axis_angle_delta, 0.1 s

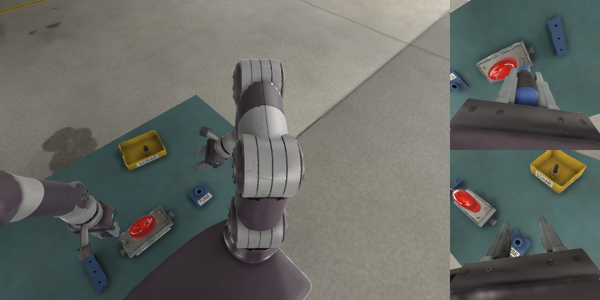R 386 -256 178, 51 52 -69, 72 -70 0, 50. L 352 89 195, -1 5 -100, 57 82 3, 30. Base. Camera -4 -49 858, 43 -38 -82, -66 -75 0

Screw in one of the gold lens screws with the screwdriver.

right position: 0.0 0.0 0.0
left position: -0.1 -0.1 0.0; rotation: -0.01 0.01 1.00 28.5; gripper: 2.1
base: 0.0 0.0 0.0
